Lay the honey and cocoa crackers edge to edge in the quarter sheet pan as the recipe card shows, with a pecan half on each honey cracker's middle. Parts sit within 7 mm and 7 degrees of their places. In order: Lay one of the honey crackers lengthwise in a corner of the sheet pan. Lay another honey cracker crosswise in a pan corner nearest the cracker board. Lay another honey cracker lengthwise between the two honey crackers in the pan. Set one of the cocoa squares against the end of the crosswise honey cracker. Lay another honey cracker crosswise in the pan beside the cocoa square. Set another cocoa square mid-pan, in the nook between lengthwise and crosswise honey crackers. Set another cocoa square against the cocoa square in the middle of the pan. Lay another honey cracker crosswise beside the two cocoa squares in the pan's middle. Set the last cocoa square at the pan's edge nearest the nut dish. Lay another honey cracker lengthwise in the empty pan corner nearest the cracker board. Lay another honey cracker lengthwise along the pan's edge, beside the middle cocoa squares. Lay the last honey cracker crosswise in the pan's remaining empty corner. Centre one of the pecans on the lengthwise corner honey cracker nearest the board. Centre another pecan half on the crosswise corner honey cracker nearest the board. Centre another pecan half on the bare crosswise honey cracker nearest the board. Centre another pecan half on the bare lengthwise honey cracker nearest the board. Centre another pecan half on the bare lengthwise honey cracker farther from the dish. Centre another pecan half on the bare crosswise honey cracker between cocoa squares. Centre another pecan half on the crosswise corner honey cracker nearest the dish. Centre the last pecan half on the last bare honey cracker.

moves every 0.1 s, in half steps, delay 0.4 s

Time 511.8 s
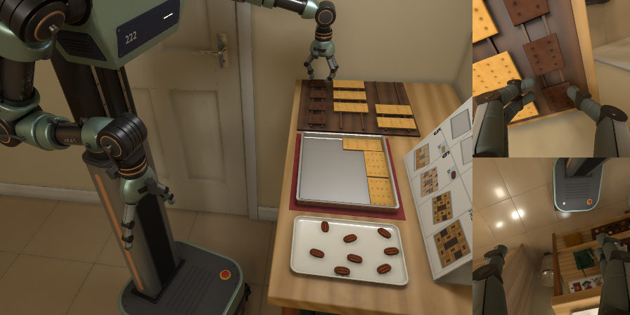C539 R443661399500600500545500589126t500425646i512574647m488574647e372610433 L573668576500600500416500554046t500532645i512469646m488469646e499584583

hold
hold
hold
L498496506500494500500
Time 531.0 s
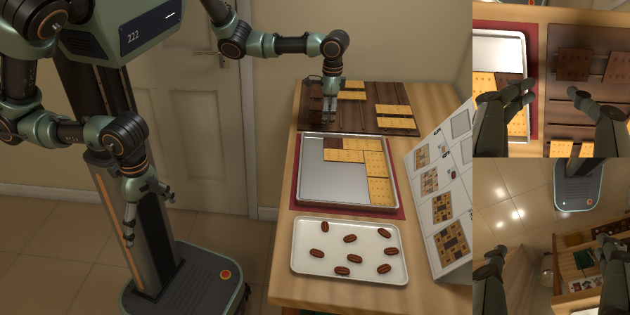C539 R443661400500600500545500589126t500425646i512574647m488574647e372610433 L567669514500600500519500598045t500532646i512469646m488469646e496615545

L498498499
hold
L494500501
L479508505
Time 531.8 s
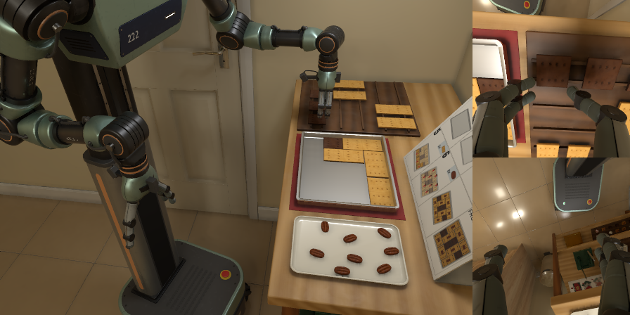C539 R443661400500600500545500589126t500425646i512574647m488574647e372610433 L566670521500600500519500598045t500532646i512469646m488469646e495611555

L498518499
L500510500
hold
hold
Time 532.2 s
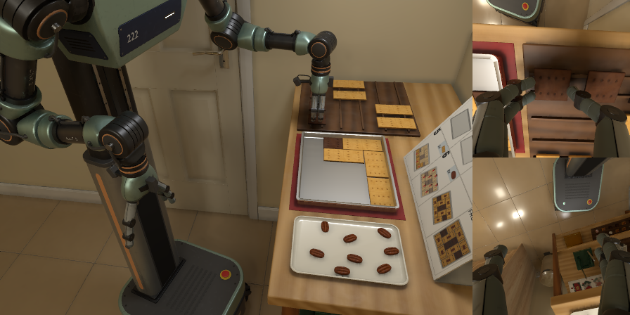C539 R443661400500600500545500589126t500425646i512574647m488574647e372610433 L561674522500600500519500598045t500532646i512469646m488469646e490612557

Lt500495500i500508500m500508500
Li500511500m500511500
Lt500495500i500505500m500505500
Lt500498500i500500499m500500499
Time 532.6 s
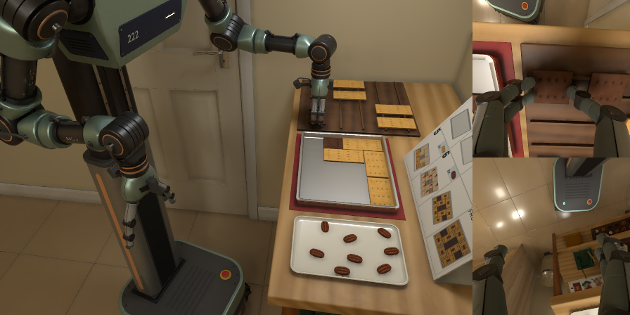C539 R443661400500600500545500589126t500425646i512574647m488574647e372610433 L561676522500600501519499598045t500531645i512469646m488469646e490613556

Lt500494498i500502499m500502499
Lt500493498i500503499m500503499
hold
hold
L498492499
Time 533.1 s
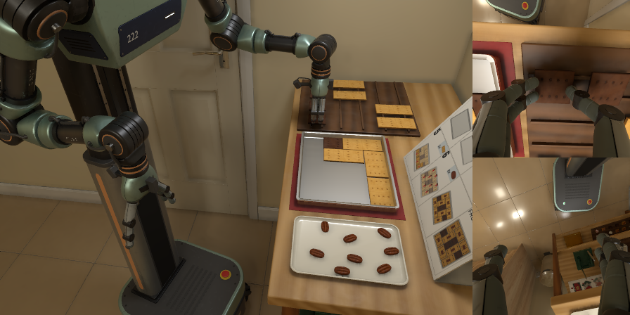C539 R443661400500600500545500589126t500425646i512574647m488574647e372610433 L561676522500600500519500598039t500530646i512473646m488473646e490613556

L498484499
L503474490
L505470476
L509470453
L514476432
L520486413
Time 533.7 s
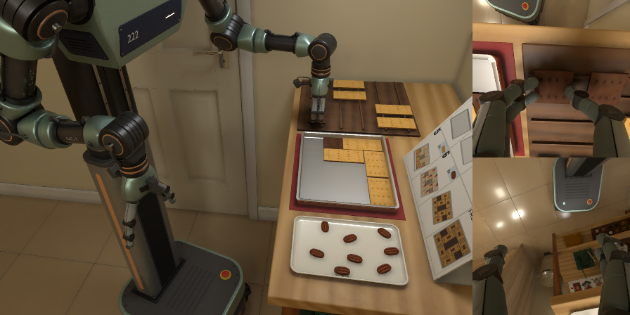C539 R443661400500600500545500589126t500425646i512574647m488574647e372610433 L561675522500600500519500598039t500529646i512473646m488473646e490612556

L522494403
L522498396
L523498399
L523498399
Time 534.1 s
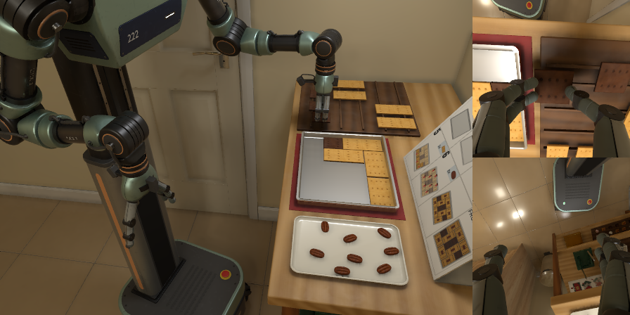C539 R443661400500600500545500589126t500425646i512574647m488574647e372610433 L564669513500600500519500598039t500529646i512473646m488473646e493615548

L523500399
L522504400
L521506402
L520506409
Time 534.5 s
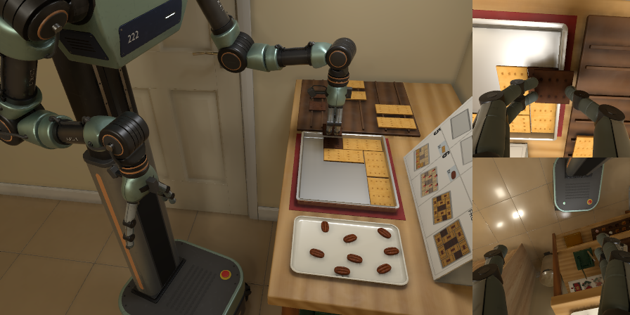C539 R443661399500600500545500589126t500425646i512574647m488574647e372610433 L569669492500600501519499598039t500529646i512473646m488473646e497618525

L517506424
L511504446
L505502469
L502500487
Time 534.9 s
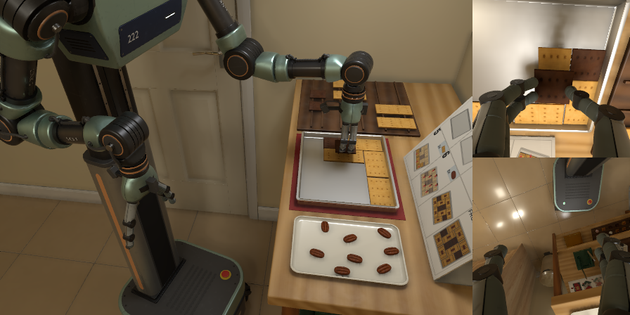C539 R443661399500600500545500589126t500425646i512574647m488574647e372610433 L574670471500600501519499598039t500529646i512473646m488473646e503614505

hold
hold
hold
hold
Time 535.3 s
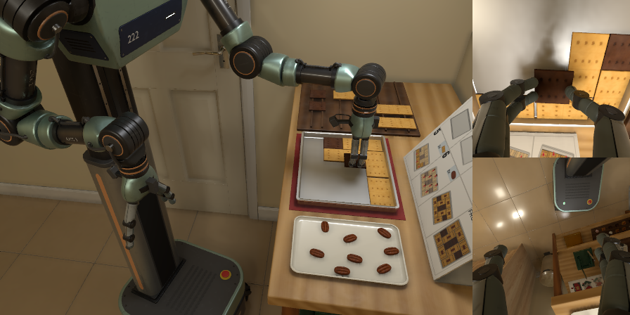C539 R443661399500600500545500589126t500425646i512574647m488574647e371610433 L577671458500600501519499598039t500529646i512473646m488473646e507609496

hold
L500500503
hold
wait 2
L497504500
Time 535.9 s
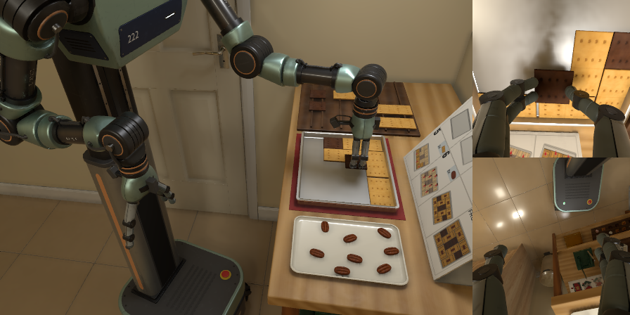C539 R443661399500600500545500589126t500425646i512574647m488574647e371610433 L577671457500600501519499598039t500529646i512473646m488473646e507609495

L497510500
L497516500498502499500
L497518500
L497518500
L499514502
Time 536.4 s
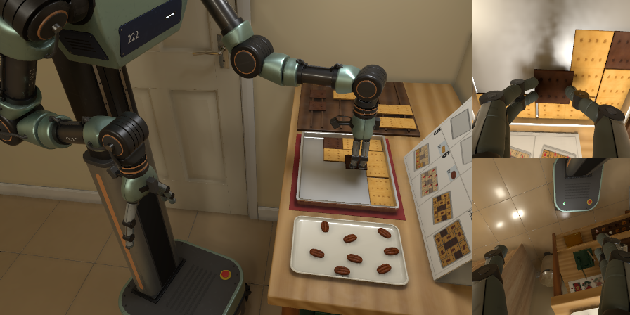C539 R443661399500600500545500589126t500425646i512574647m488574647e371610433 L577672458500600501519499598039t500529646i512473646m488473646e507608495

L499510502
L499506502
L500504503
L502500504
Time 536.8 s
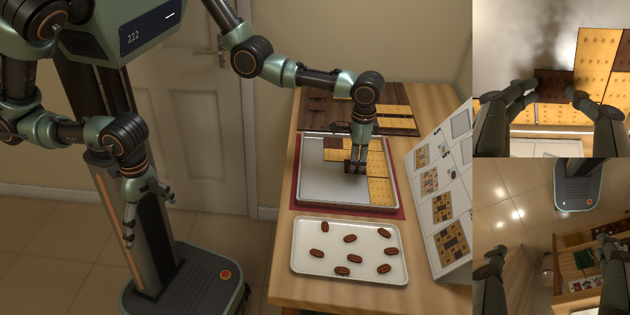C539 R443661399500600500545500589126t500425646i512574647m488574647e371610433 L577676457501600500520500598039t500529646i512473646m488473646e507609495

Lt500496499i500502500m500502500
Lt500500499i500499500m500499500
Lt500503500i500497500m500496500
Li500496500
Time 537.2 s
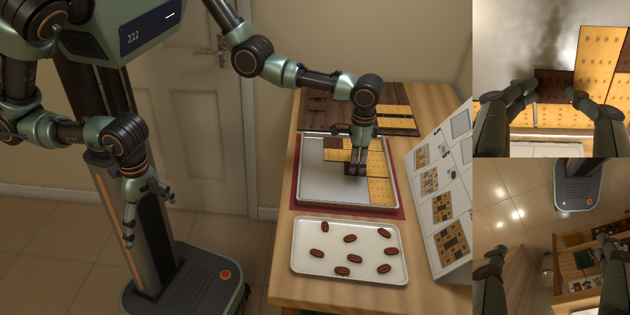C539 R443661399500600500545500589126t500425646i512574647m488574647e371610433 L578678458501600500520500598039t500529646i512473646m488473646e508608495

Li500497500
hold
L499492502
L499488502
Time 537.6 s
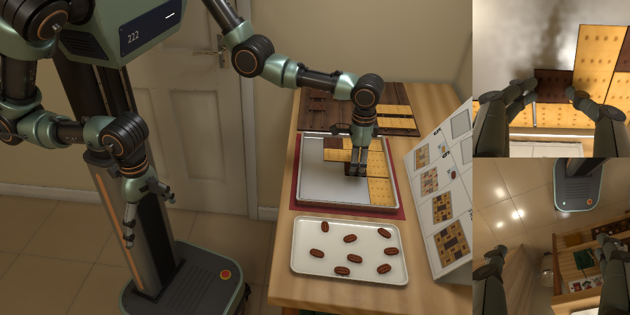C539 R443661399500600500545500589126t500425646i512574647m488574647e371610433 L578678458501600500520500598042t500530645i512471647m488471647e508608496

L499490502
hold
hold
L497488500
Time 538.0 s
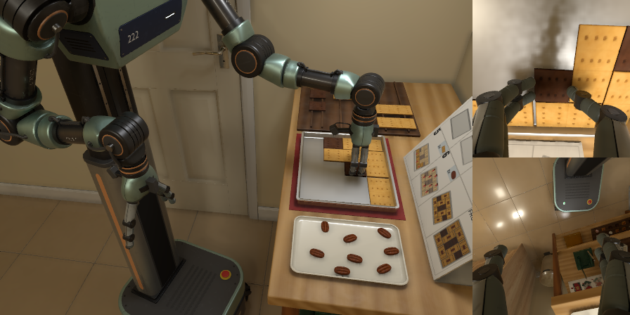C539 R443661399500600500545500589126t500425646i512574647m488574647e371610433 L578677458501600500520500598045t500532645i512469647m488469647e508608496

L498480503
L496472512
L496468527
L497468552
L498476575
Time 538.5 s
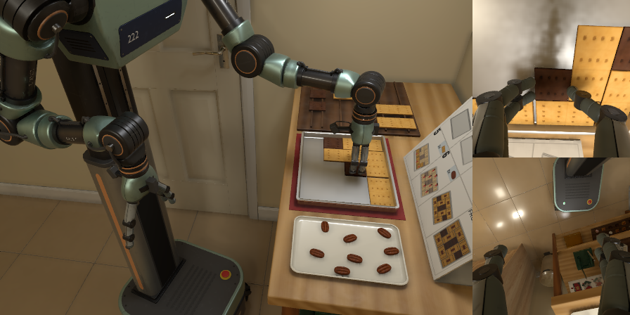C539 R443661399500600500545500589126t500425646i512574647m488574647e371610433 L578676458501600500520500598045t500532645i512469647m488469647e508608496

L496486595
L494494606
L493498613
L495500614
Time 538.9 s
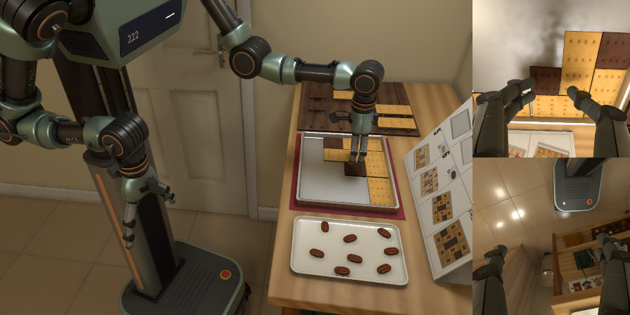C539 R443661399500600500545500589126t500425646i512574647m488574647e371610433 L578670463501600500520500598045t500532645i512469647m488469647e506611500

L495500614
L495498611
L494498609
L495498611
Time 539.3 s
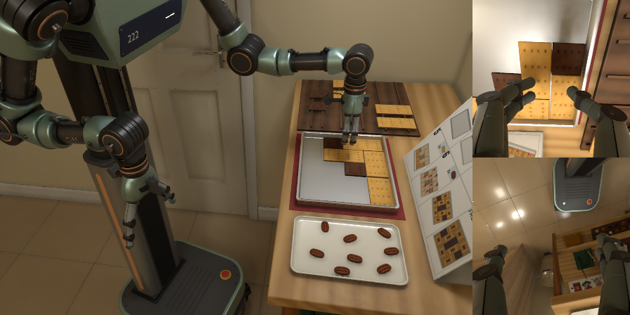C539 R443661400500600500545500589126t500425646i512574647m488574647e371610433 L577668485501600500520500598046t500532645i512469647m488469647e504615517

L495498611
L493498613
L494498609
L495498611502498501500
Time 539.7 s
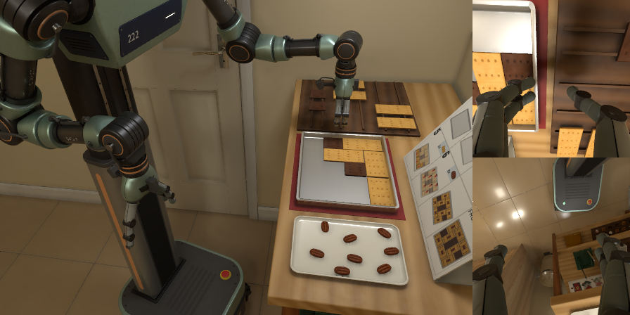C539 R443661400500600500545500589126t500425646i512574647m488574647e371610433 L576669508501600500520500598046t500532645i512469647m488469647e502614539

L495500611
L493502610500500500500
L494502599
L494500584
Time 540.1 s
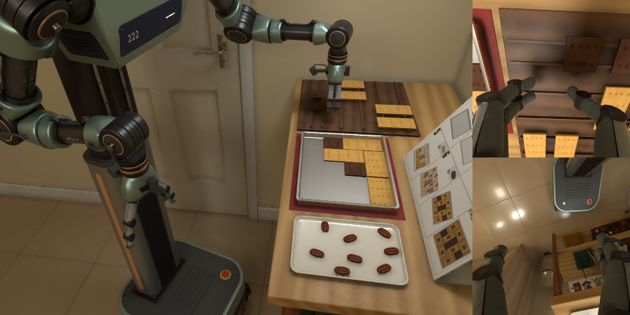C539 R443661400500600500545500589126t500425646i512574647m488574647e372610433 L575669532501600500520500598046t500532645i512469647m488469647e500606560

L496498558
L497498535
L497498515
hold
